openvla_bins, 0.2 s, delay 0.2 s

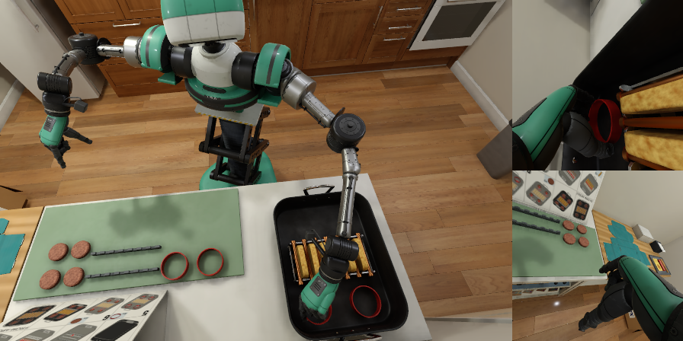R -592 -58 801, 3 51 86, -47 77 -44, 65, tips 15 -7 125, 15 101 125, 6 44 74, -10 40 66, -21 39 60. L 174 392 702, 27 77 57, 81 -51 30, 55, tips 15 0 124, 15 -96 126, 6 -44 68, -10 -41 60, -22 -41 55. Base. Camera 846, -2 -51 -86

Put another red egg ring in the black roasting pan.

128 128 128 128 128 128 172 128 128 128 128 128 128 128 128 128 128 128 128 128 128 128 128 129 130 128 128 128 140 128 130 128 128 127 127 128 128 128 128 128 128 128 128 128 128 128 128
